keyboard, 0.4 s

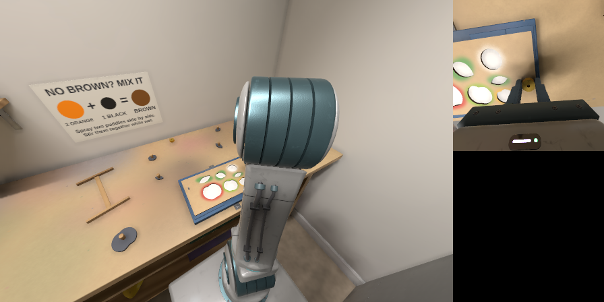R 111 493 457, 0 100 1, 90 0 45, 27. Base. Head -31 40. Camera 533, 0 65 76, 100 0 0

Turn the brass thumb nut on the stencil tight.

> z10
